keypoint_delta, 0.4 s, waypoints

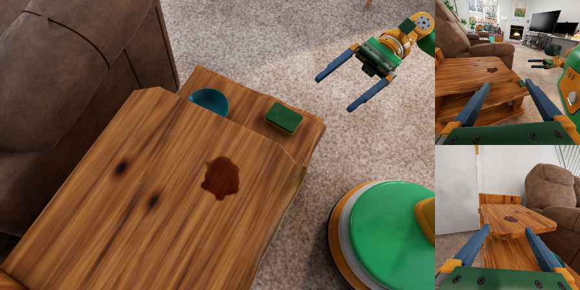R 221 620 393, -79 11 -61, -61 -1 79, 80. L 300 520 -5, -57 26 78, 76 -18 62, 80. Camera 1316, -4 91 41, 100 4 0

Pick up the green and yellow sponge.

R500538501 L500538501
